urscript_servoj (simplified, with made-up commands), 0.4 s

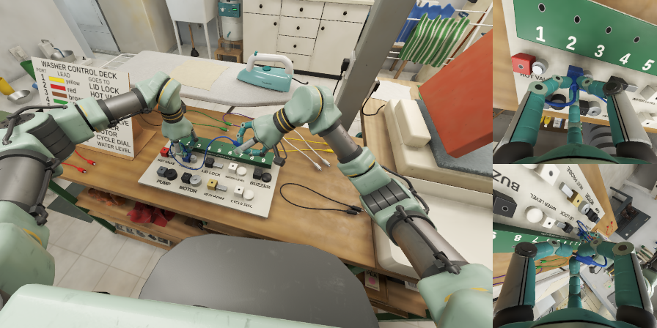R joints 54 13 -44 96 -136 101 121, 501 78 975, 0 71 -71, 0 71 71, 12, tips 0 -13 132, 12 7 132, -13 7 132. L joints 76 43 -82 84 -134 106 -47, 554 283 883, 0 0 -100, 58 -82 0, 7, tips 0 11 146, 10 -7 145, -8 -6 145. Torso joints 379. Base. Camera 100 10 1408, 62 7 -78, 12 -99 0
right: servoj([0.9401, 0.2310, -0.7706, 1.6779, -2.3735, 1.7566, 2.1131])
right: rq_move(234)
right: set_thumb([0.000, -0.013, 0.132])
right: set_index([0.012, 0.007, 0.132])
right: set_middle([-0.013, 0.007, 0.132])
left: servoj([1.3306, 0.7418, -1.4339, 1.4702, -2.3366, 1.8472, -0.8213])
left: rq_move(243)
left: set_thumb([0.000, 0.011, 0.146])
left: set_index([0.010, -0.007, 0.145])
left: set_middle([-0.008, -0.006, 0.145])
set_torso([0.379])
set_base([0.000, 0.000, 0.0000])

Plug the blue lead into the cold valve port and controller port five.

right: servoj([0.9410, 0.2308, -0.7704, 1.6766, -2.3730, 1.7568, 2.1126])
right: rq_move(255)
right: set_thumb([0.000, -0.010, 0.129])
right: set_index([0.004, 0.004, 0.127])
right: set_middle([-0.005, 0.003, 0.127])
left: servoj([1.3243, 0.7399, -1.4355, 1.4641, -2.3366, 1.8413, -0.8221])
left: rq_move(237)
left: set_thumb([0.000, 0.014, 0.146])
left: set_index([0.012, -0.009, 0.145])
left: set_middle([-0.011, -0.008, 0.145])
set_base([0.000, 0.000, -0.0001])
